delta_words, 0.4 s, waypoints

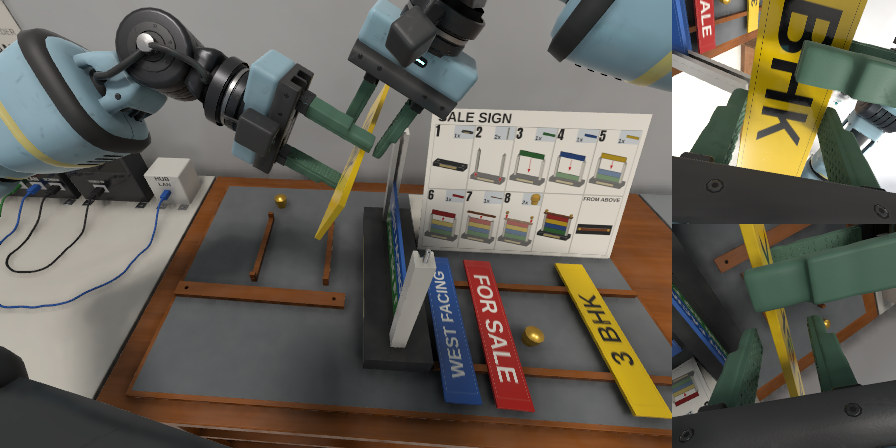R 34 191 329, -41 90 11, -87 -43 24, 36. L 14 197 287, 87 42 -24, 41 -91 -11, 54. Base. Head 15 46. Camera 560, 0 72 69, 100 0 0

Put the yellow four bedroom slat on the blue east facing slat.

R right 1 tipaway 0 close 36 L right 0 close 10 B500500500
